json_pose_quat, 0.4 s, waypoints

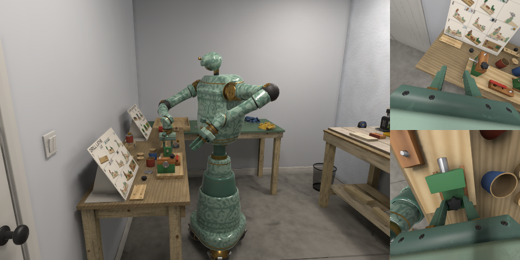R 408 -25 60, 0 0 -100, 92 -39 0, 38. L 437 403 203, 75 -17 -64, -21 -98 1, 40. Base. Camera 1025 1532 619, -46 -86 -24, -88 47 -1
{"right": {"position": [0.408, -0.025, 0.060], "rotation": [0.002, 0.835, 0.551, 0.001], "gripper": 0.038}, "left": {"position": [0.437, 0.403, 0.203], "rotation": [0.048, 0.900, -0.095, 0.422], "gripper": 0.040}, "base": [0.000, 0.000, 0.000]}

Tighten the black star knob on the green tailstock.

{"right": {"position": [0.408, -0.025, 0.059], "rotation": [0.002, 0.850, 0.526, 0.000], "gripper": 0.000}}
